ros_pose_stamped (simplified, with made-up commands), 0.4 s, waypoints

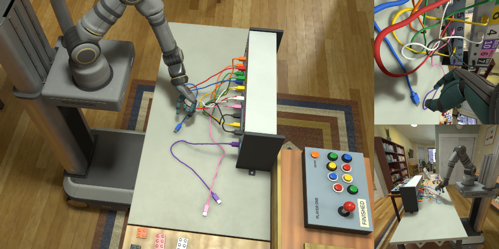R 389 -61 66, -25 -57 -78, 91 -41 0, 17, tips 13 19 105, 13 60 105, 6 37 62. Base. Camera 491 -824 1262, -6 51 -86, 99 12 0
pose: {position: {x: 0.3895, y: -0.0608, z: 0.0660}, orientation: {x: 0.792, y: 0.515, z: -0.276, w: 0.178}}
gripper: {position: 0.0167}
thumb: {thumb_x: 0.0125, thumb_y: 0.0191, thumb_z: 0.1046}
index: {index_x: 0.0126, index_y: 0.0602, index_z: 0.1051}
middle: {middle_x: 0.0057, middle_y: 0.0368, middle_z: 0.0619}
base: {forward: 0.0000, left: 0.0000, turn_left: 0.000}

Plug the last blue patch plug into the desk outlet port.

pose: {position: {x: 0.3881, y: -0.0592, z: 0.0587}, orientation: {x: 0.792, y: 0.516, z: -0.276, w: 0.177}}
gripper: {position: 0.0166}
thumb: {thumb_x: 0.0125, thumb_y: 0.0189, thumb_z: 0.1046}
index: {index_x: 0.0127, index_y: 0.0601, index_z: 0.1052}
middle: {middle_x: 0.0056, middle_y: 0.0361, middle_z: 0.0613}
